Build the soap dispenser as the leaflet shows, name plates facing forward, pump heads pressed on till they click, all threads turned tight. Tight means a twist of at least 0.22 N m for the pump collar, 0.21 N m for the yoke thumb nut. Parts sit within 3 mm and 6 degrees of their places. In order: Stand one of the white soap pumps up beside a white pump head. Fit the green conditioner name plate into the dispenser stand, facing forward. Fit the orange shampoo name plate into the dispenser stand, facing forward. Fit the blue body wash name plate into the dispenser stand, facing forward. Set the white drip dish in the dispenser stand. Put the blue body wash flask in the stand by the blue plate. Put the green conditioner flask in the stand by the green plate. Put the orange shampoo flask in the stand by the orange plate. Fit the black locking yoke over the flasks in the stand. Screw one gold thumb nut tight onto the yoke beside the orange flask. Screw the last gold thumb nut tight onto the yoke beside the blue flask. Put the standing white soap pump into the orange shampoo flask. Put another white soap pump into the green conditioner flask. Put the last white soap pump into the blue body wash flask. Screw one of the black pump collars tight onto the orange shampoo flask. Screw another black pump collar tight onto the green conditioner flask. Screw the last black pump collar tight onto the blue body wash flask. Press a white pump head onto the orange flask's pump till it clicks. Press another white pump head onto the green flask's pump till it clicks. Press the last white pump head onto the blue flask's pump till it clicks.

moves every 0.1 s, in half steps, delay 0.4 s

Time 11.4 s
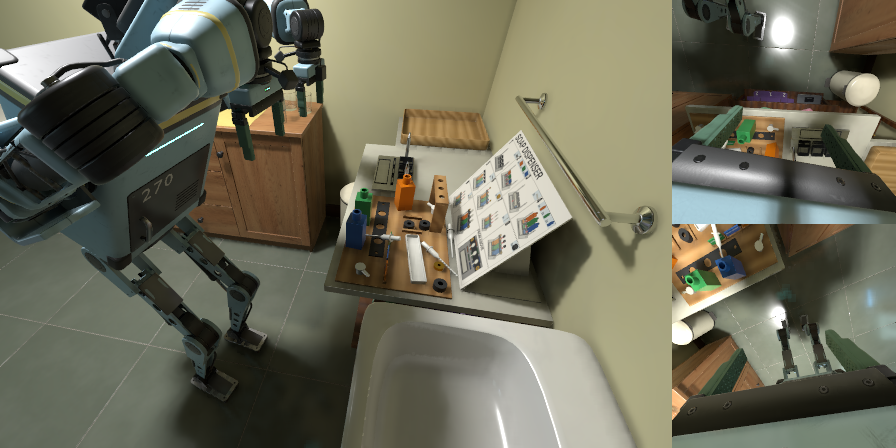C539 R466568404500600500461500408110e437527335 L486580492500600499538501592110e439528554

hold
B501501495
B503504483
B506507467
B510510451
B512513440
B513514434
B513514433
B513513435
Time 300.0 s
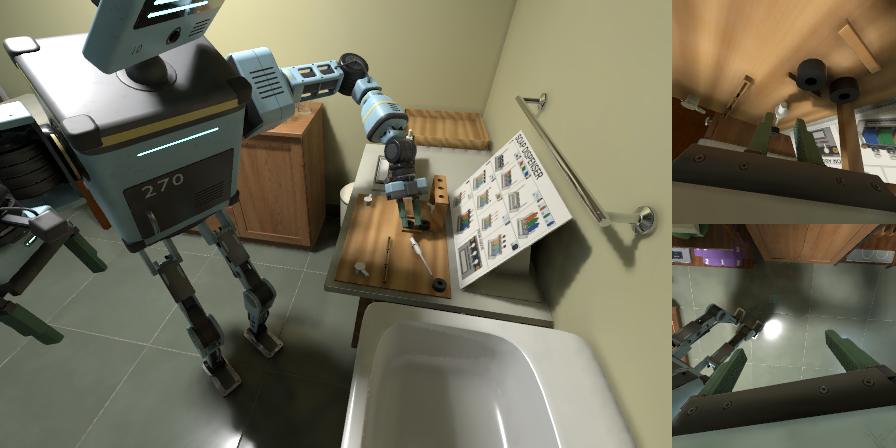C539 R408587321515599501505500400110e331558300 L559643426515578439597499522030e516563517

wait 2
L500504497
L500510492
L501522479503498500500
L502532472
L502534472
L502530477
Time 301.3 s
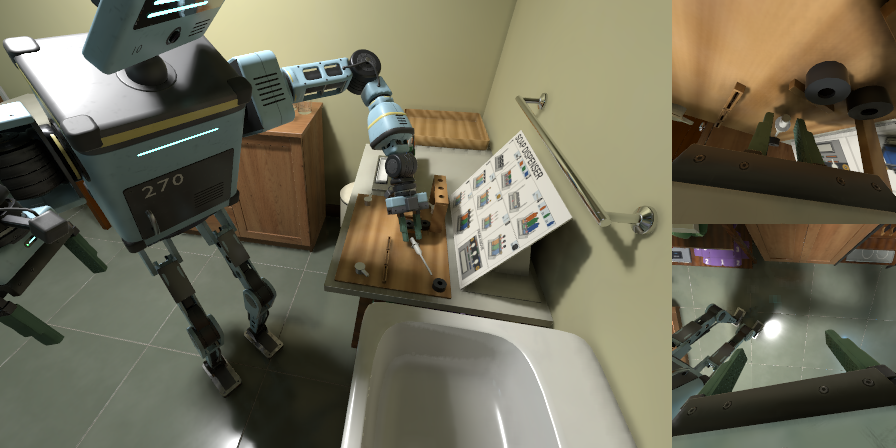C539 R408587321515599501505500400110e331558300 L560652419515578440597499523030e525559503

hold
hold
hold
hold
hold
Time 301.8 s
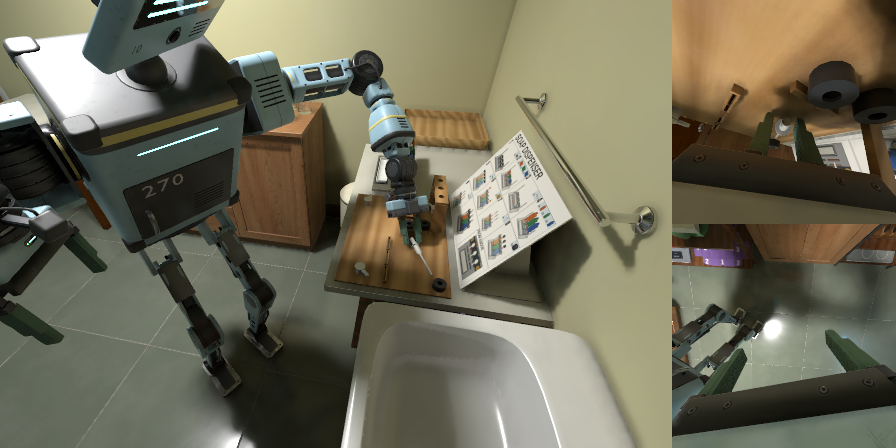C539 R408587321515599501505500400110e331558300 L560653419515578440597499523014e525559503

L500500500500500500497
L500500500500500500497e504490493
L501500501500500500504e508482486
Le508482483
Re500498500 L501502501e505484486
Le502486486
hold
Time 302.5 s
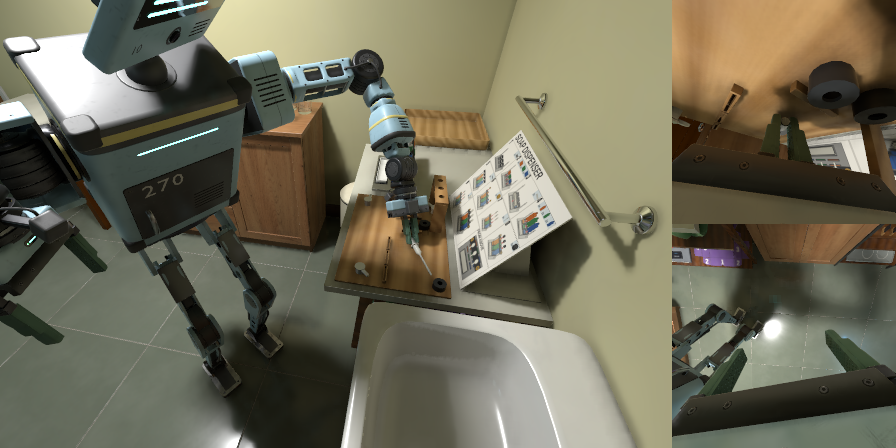C539 R408587321515599501505500400110e331558300 L560653419515578440597499523011e526557501

L500500503501498501500
L500498503
L500492500500500500500
L500476506
L503458514e488468516
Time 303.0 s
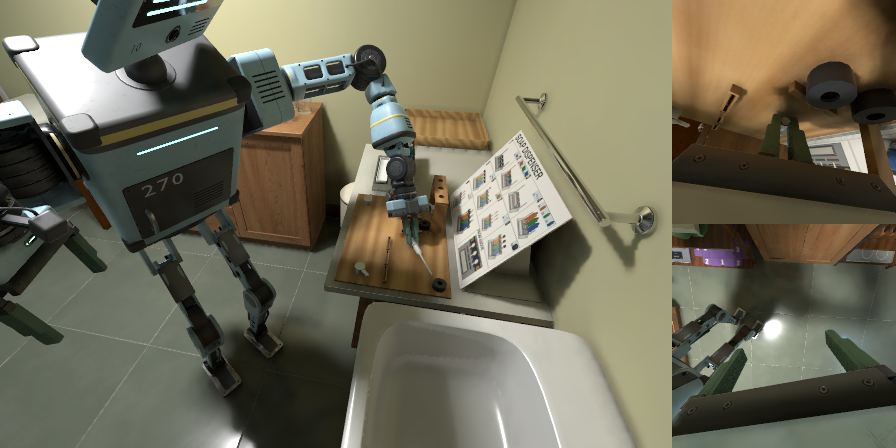C539 R408587321515599501505500400110e330557301 L560653419515578440597499523011e526554499

L505442521e479462530
L505436527e473470543
L505434532e467470549
L505436535e467470543
L506434534501500499500e466468539
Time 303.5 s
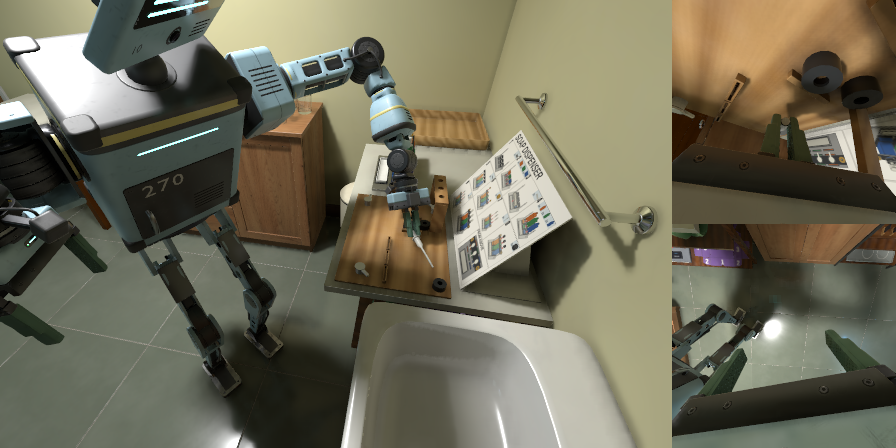C539 R408587321515599501505500400110e331558300 L560644422515578439597499523011e524548503

L506434534503500500500e467466532
L507430548513500501500e464446521
L509424569526502502500e461422507
L509430595544504506500e463404481
L510442612562506510500e475400451
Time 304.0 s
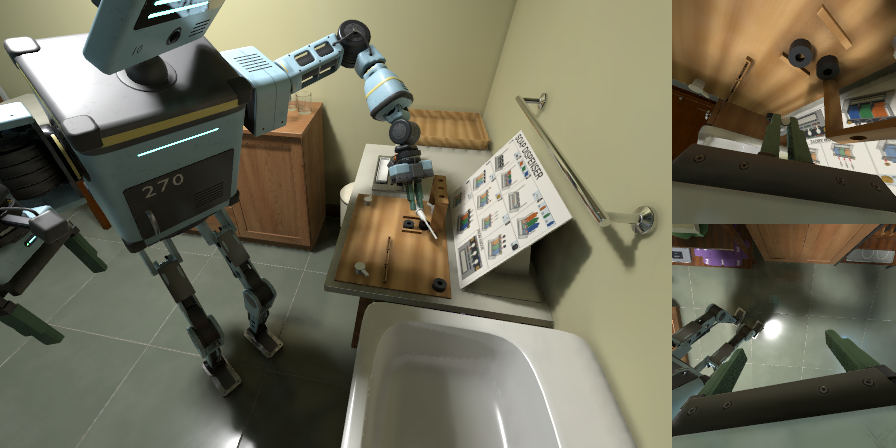C539 R408587321515599501505500400110e331558300 L561627431515579440597499523011e515539514

L511450619572506511500e484408430
L513450620577508512500e491426422
L511448624578508514500e501458441
L513444626578508511500e509486467
L514442624578508511500e514502480
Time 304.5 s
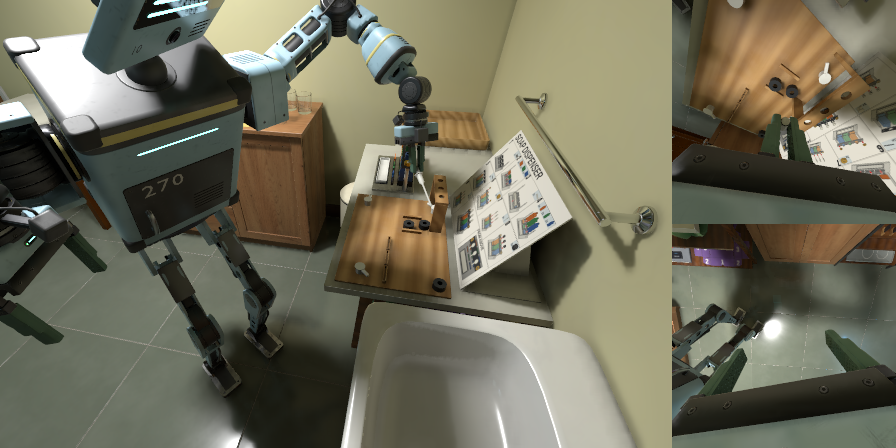C539 R408586321515599501505500400110e331558300 L563609457508598479598496518011e506515507

L514442621578508511500e518508478
L514452604568508510500e518506473
L513468582554508507500e516504474
L508492552535504503500e517512488
L503514525518502501500e516520501
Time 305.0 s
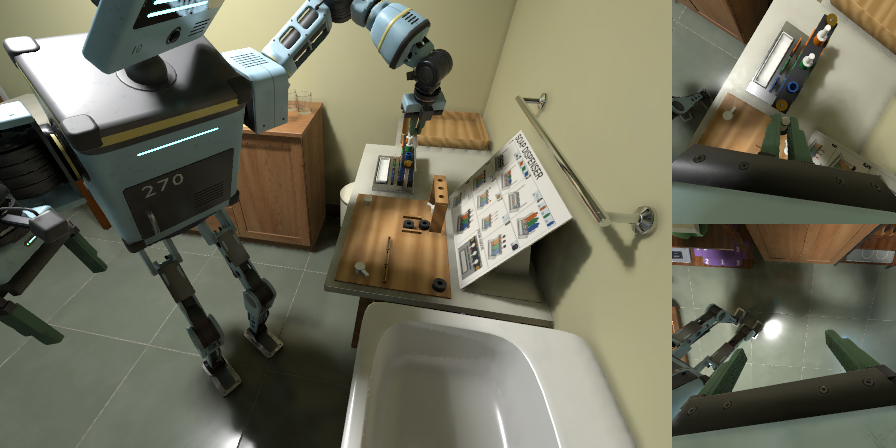C539 R408587321515599501505500400110e331558300 L566594492497587548600498509011e508511498

L502520507e511518505
L500514500
hold
hold
hold
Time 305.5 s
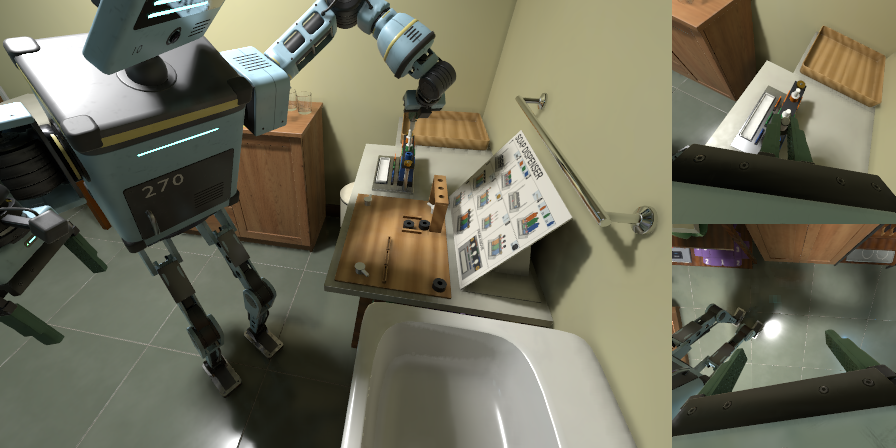C539 R408587321515599501505500400110e331558300 L567593504496570571600500506011e511514496

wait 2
L501502499
L501504499
L501506499
L503508500
L503510500
L501510499
